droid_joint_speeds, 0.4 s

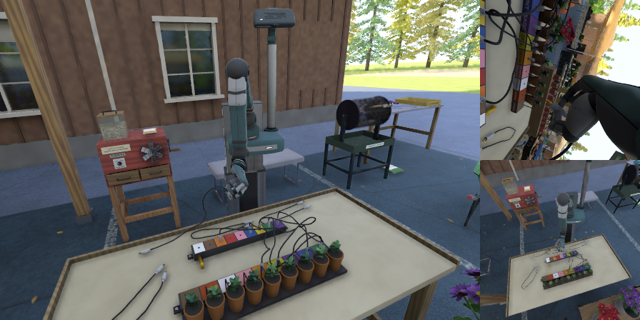R joints 15 37 145 -71 -70, 504 -147 240, 50 -72 -48, 83 55 5, 2, tips 19 34 107, 19 56 108, 7 46 62. Torso joints 792. Base. Camera 1317 -181 712, -93 10 -37, 13 99 -5

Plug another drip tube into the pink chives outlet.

[-0.04, 0.75, -0.14, -0.61, -0.12, 1.00, 0.000, 0.000, 0.000, 0.000, 0.000, 0.000, 0.000, 0.000, 0.000, 0.000, 0.000, 0.000, 0.000]
